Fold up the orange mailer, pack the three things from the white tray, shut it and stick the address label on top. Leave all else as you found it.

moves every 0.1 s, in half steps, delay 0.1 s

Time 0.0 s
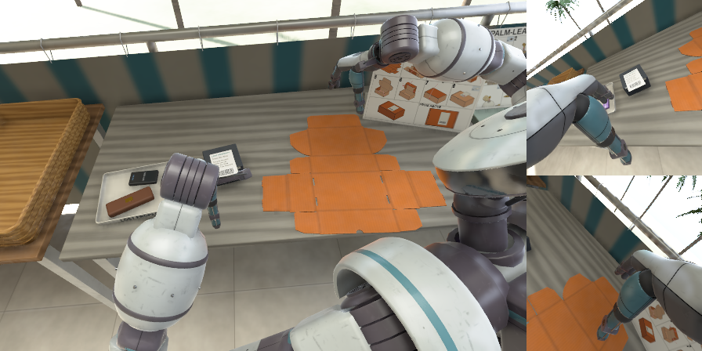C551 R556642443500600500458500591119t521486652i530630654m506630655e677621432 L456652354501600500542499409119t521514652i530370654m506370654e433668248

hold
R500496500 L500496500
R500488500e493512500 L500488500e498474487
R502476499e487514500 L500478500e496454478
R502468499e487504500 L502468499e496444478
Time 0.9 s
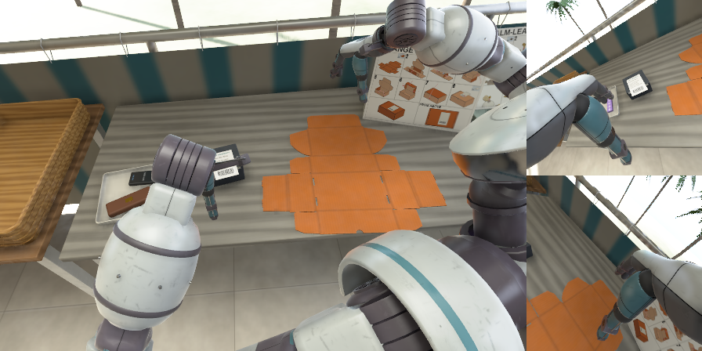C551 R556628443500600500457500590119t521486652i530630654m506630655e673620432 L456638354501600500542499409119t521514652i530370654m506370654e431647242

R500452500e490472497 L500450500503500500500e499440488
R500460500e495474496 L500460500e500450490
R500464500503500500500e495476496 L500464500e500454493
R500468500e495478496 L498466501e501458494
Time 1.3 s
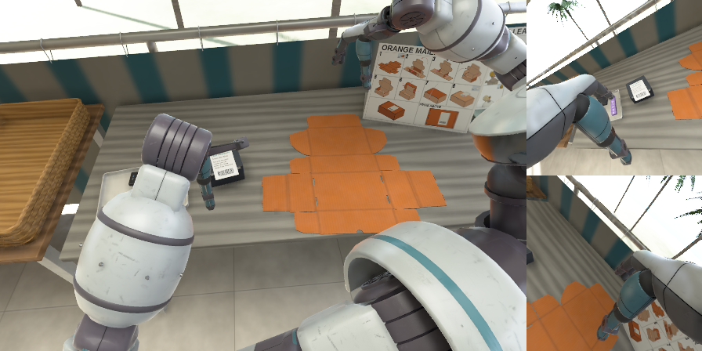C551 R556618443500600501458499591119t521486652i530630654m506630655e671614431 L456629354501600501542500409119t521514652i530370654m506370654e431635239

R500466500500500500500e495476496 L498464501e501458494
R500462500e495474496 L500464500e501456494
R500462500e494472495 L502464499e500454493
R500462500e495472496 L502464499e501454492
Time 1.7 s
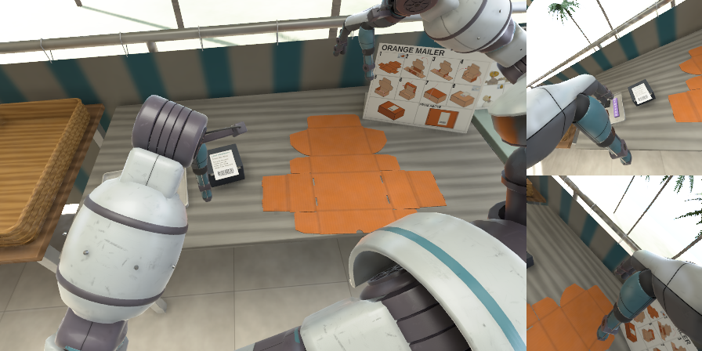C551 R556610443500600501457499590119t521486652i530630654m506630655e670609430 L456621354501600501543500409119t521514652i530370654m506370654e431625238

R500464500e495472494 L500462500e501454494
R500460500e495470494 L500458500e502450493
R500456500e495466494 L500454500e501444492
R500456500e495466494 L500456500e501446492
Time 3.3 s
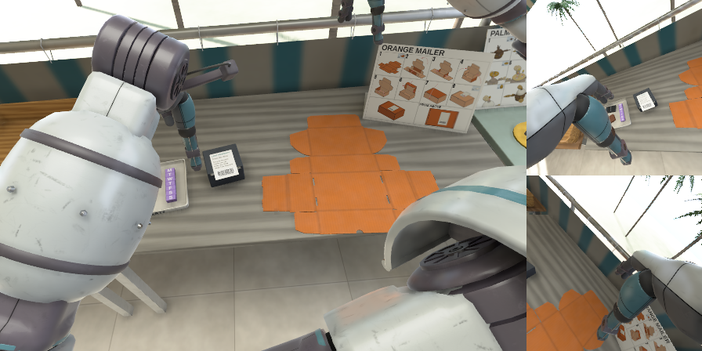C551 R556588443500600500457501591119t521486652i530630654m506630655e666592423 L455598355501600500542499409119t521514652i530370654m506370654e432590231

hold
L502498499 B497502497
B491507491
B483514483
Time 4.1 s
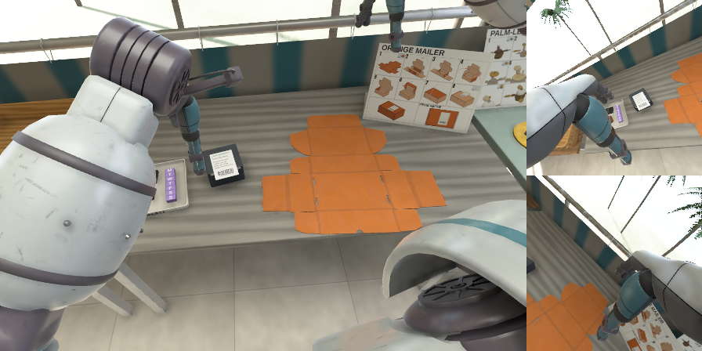C551 R568587428500600500467500594119t521486652i530630654m506630655e676592398 L459597350501600500533499406119t521514652i530370654m506370654e424590230

B458536458
B458537457
B458537457
L497500500500500500500 B459535459
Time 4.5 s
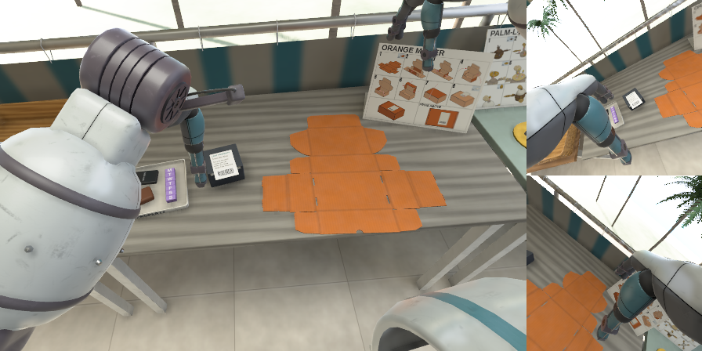C551 R581587407500600500479500598119t521486652i530630654m506630655e684592364 L463597344501600500521499402119t521514652i530370654m506370654e412590229

L498500501 B461533462
B466529466
B471524470
B477519477
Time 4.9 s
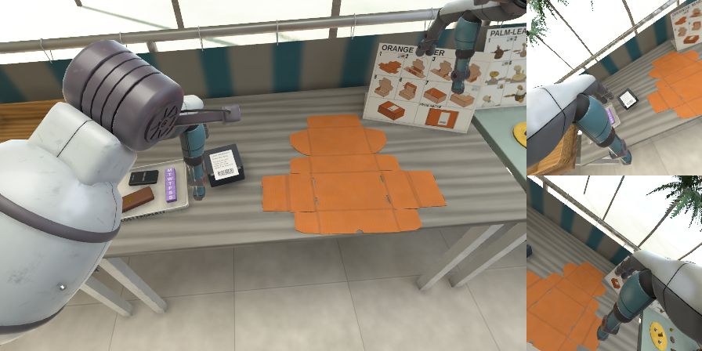C551 R589587389500600500490500599119t521486652i530630654m506630655e687592335 L465597338501600500510499401119t521514652i530370654m506370654e403589230

B484513484
B492507492
hold
hold
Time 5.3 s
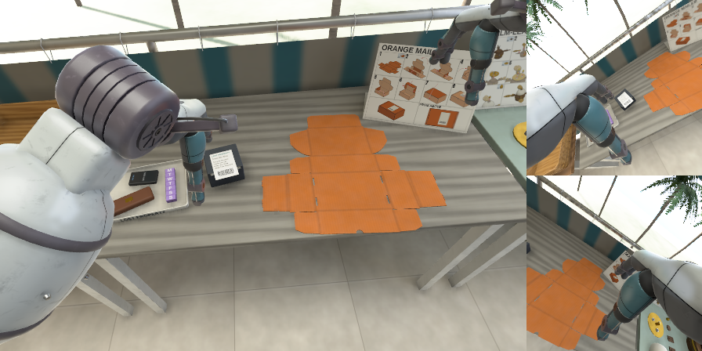C551 R591587383500600500493500600119t521486652i530630654m506630655e687592326 L466597337501600500507499400119t521514652i530370654m506370654e400590231

hold
hold
hold
hold
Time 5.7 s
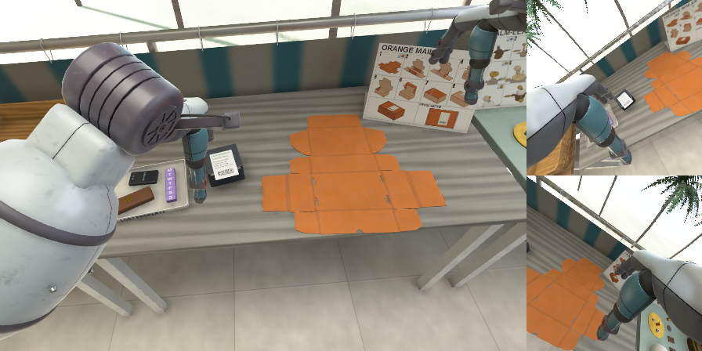C551 R592587384500600500493500600119t521486652i530630654m506630655e687592327 L466597338501600499507499400119t521514652i530370654m506370654e400590231

hold
hold
hold
hold
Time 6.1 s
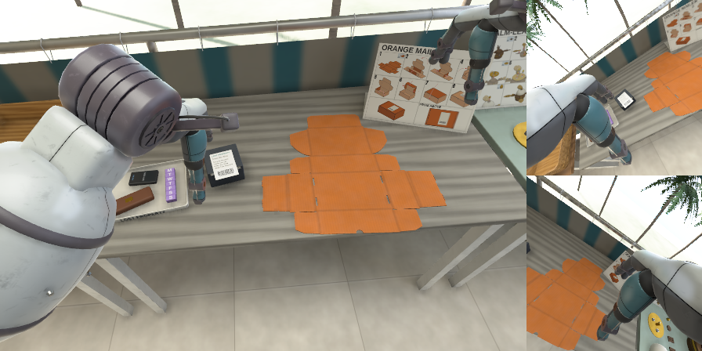C551 R592587384500600500493500600119t521486652i530630654m506630655e687592327 L466597338501600499507499400119t521514652i530370654m506370654e400590231

R512538509t500503501i500497501m500497500e531490482 L513530528t500497501i500503501m500503500e510528533
R524576519497502500500t500506501i500493501m500493500e548504467 L526560555t500494501i500507501m500507500e521562564
R533596528t500509501i500491501m500490500e540528463 L537574570497502500500t500491501i500509501m500510500
R531594532498502501500t500510500i500491500m500490500e531538464 L538572574t500490500i500509500m500511500
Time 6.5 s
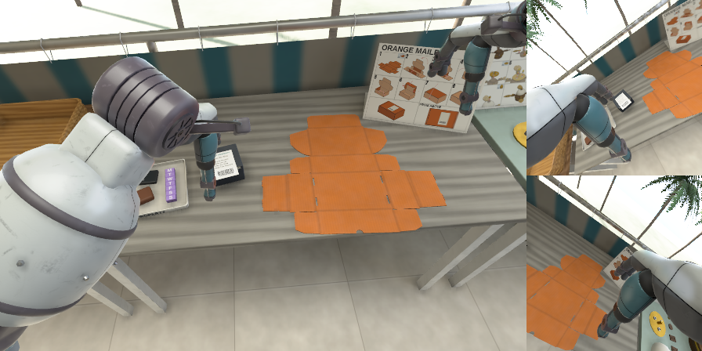C551 R596600387501600498493502600109t522493653i530622655m506623654e694594321 L471607346501600498507498400109t522507653i530378655m506377654e404600241

R530592527498502501500t500510500i500491500m500490500e528538464 L536572571498502501500t500490500i500509500m500510500
R528594521t500504501i500498500m500498500e525538466 L534572565t500496501i500502500m500501500
R528588521500502500500t500517501i500490501m500494500e523534468 L534568565501502502500t500483501i500510501m500506500
R530592523t500503500i500499500m500497500e514546469 L535572564500502500500t500497500i500501500m500503500
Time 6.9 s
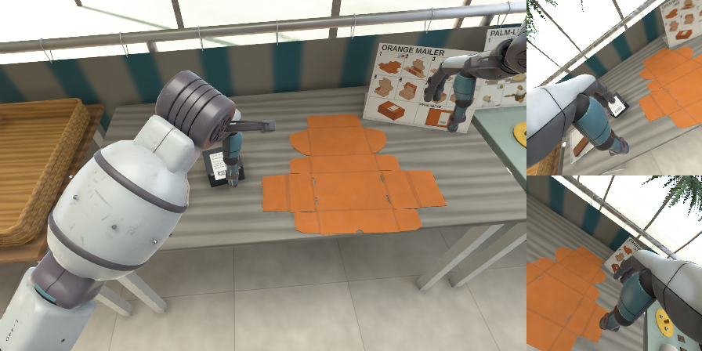C551 R602621393501600497495503600089t521505654i530613655m506615654e699601314 L479623361501600497505497400089t522495654i530387655m506385654e413614255

R529592526498502501500i500498499m500497500e510548470 L535572566500502500500i500502499
R531594524t500505500i500496500m500496500e510540470 L534574569498502501500t500495500i500504500m500504500
R531590524500502500500t500498500i500501500m500499500e510530473 L534570569t500502500i500499500m500501500
R530592523499504498500i500501500e508526477 L535570566i500499500
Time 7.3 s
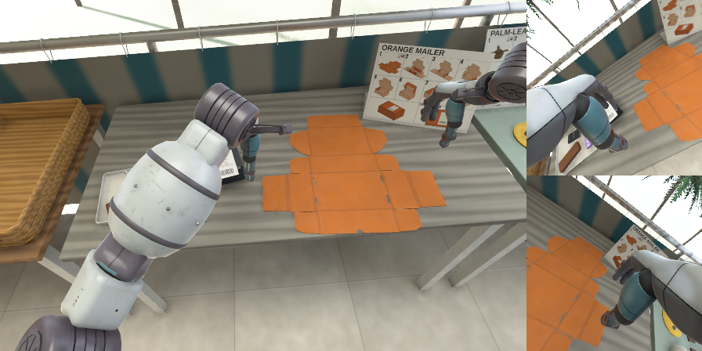C551 R609640398500600495496505600080t522510654i530609655m506610654e701610308 L487638376501600495504495400080t522490654i530391655m506390654e423624266

R530592523t500495499 L534574565500502500500t500505499
R528590524498502501500 L532574566m500499500
R527590522 L533572568500502500500
R523588520 L533572568
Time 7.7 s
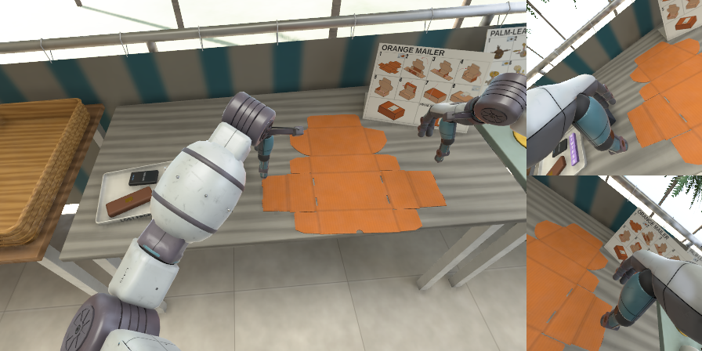C551 R615661403500600493498507600086t521505653i530611655m506611654e702616304 L494654390501600493503493400086t521495653i530389655m506389654e434632276

R516584515500502500500e498522487 L532572563501502502500
R512582509 L528574557
R505576504 L521574544
R500570500 L513576528502500499500
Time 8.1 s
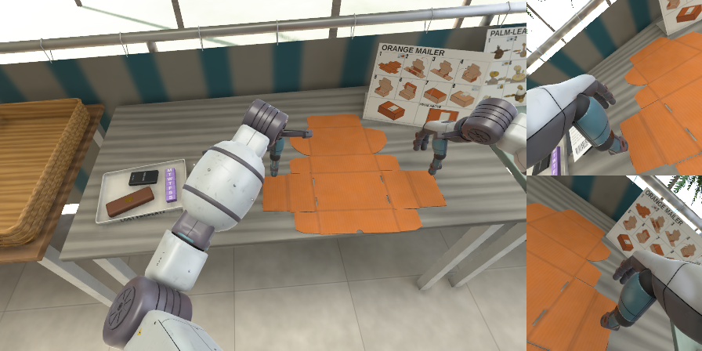C551 R618679406500600493499507600086t521505653i530611655m506611654e700622301 L501670402500600493502493400086t521495653i530389655m506389654e444638283

R499542498 L505576514
L500572503
R500498500 L499546498
hold
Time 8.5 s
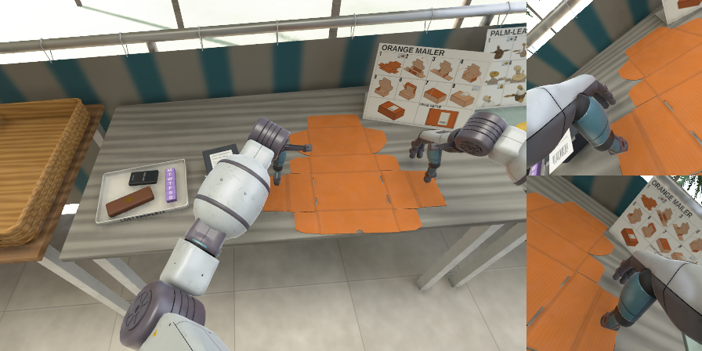C551 R617684406500600493499507600086t521505653i530611655m506611654e699624300 L502684404500600493502493400086t521495653i530389655m506389654e447643281

hold
hold
R504520495 L503522498e499502498
R507538492 L508540497
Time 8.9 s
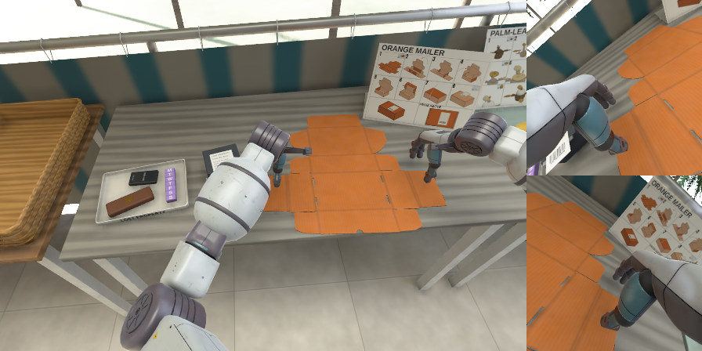C551 R618685405500600493499507600086t521505653i530611655m506611654e700625300 L502685404500600494502494400086t521495653i530389655m506388654e447643280

R508544491 L506544495498502501500
R506534495 L506534498
R502530496e501504494 L502528499
R499526496 L500524497
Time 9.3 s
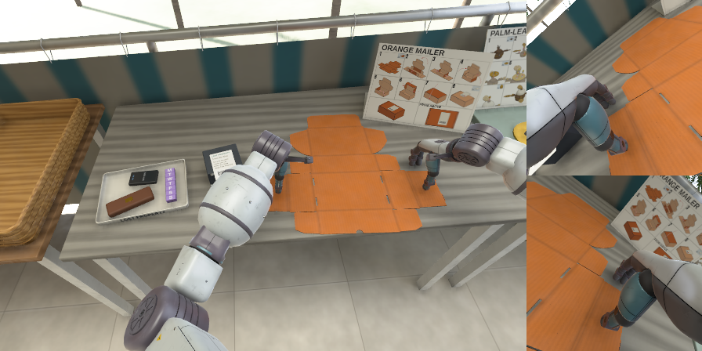C551 R619694404500600493499507600086t521505653i530611655m506611654e700627298 L503694403500600493501493400086t521495653i530389655m506389654e449645279

L499512498
R500512497 L500508500
hold
Ri500501500m500501501
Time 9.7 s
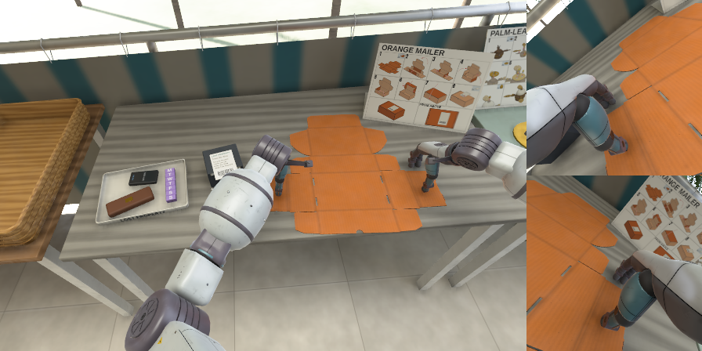C551 R619694404500600495499505600086t521505653i530611655m506611654e700627297 L503695403500600494501494400087t521495653i530389655m506388654e449646279

hold
L500510500
L500512500
hold
L498512501
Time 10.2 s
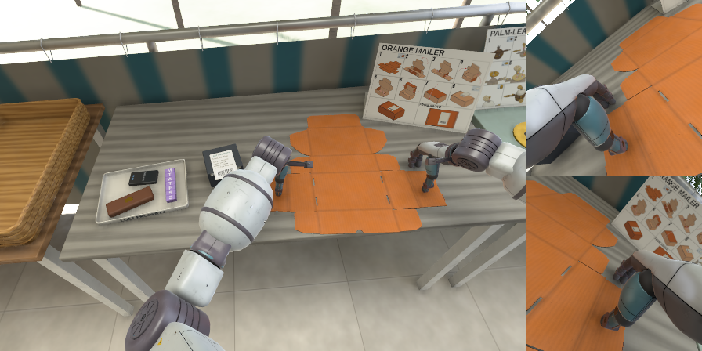C551 R619694403500600495499505600087t521505653i530612655m506612654e700627297 L503695403500600495501495400087t521495653i530389655m506388654e449646278

Li500499499
hold
L500512500
R501508492i501501499 L501508492i500499500
R501504482 L500504480m500499501
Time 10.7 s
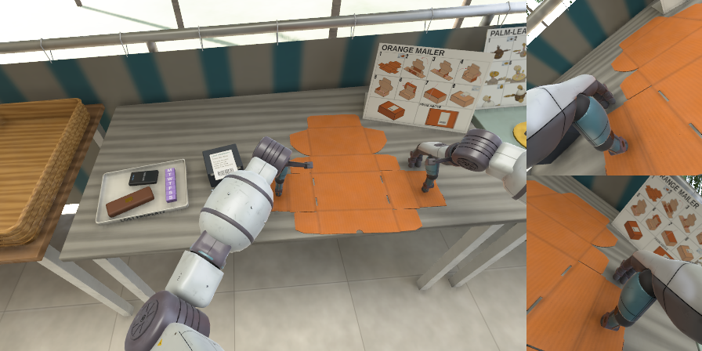C551 R619694403500600495499505600088t521505653i530612655m506613654e700627297 L503695402500600495501495400088t521495653i530388654m506387654e448646278

R500502470 L501502464496498501500i500500501
R500502460496498501500i499499500 L500502450m500503501
R500502453496496501500i499499501m500496501 L501502434496496498500i500501500m500504501
R499502448496494501500m500496500 L499502426496494498500i500502500m500504501
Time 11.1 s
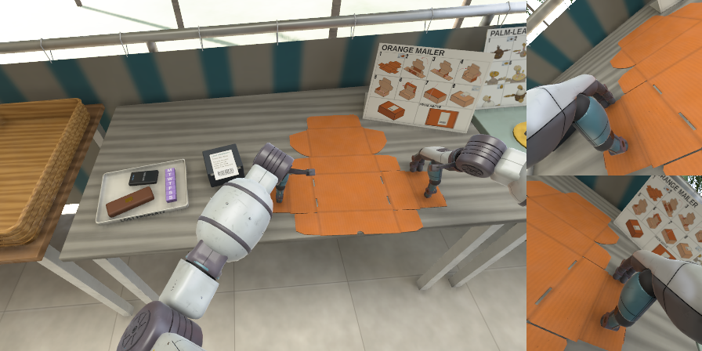C551 R619694395500600495497505600088t521505653i530612654m506615655e704627293 L503695392500600494503494400088t521495653i530387655m506387655e444647270

R499504446497494500500m500495500 L500504423497494500500m500503501
R499504446497494500500e525488476 L500504423497494500500e469496448
R499504446497496500500m500496500e524486479 L500504423497494500500
R499504446497496500500 L501506424m500503500
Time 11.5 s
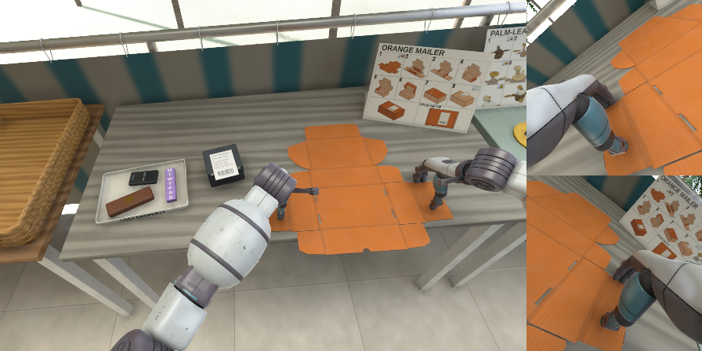C551 R618693384501600495493505600086t521505653i530611655m506611655e710625287 L503694376500600495507495400087t521495653i530389655m506388655e437647258

R499504448497496500500 L501506432496496501500m500502499
R499504456496496501500 L501504442496496501500
R499504466 L500504457
R501504474 L500504470
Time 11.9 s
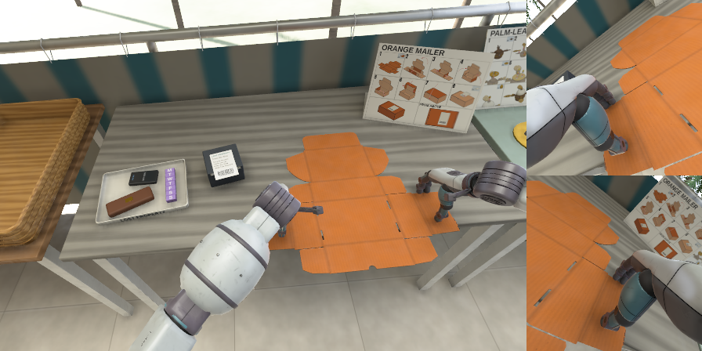C551 R618693374500600494490506599086t521505653i530611655m506611655e713624283 L503695364500600494510494401086t521495653i530389655m506390654e433647250

R501504484m501499500 L500504483
Ri501501499 Lm499500500
hold
Rm500499500 Lm500499500
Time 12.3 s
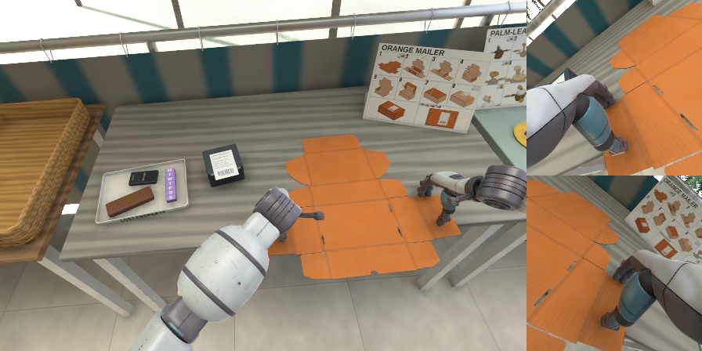C551 R618693373500600494490506599087t521504653i530612654m506611654e714623282 L503694361500600494510494401086t521495653i530389655m505389654e433647248

R500498500 L501498502
R499470508500496500500 L508470507
R497442520500492500500i499500500 L521444514
R499444526501484502500i499500501m500501500 L553452510502500499500e524508539
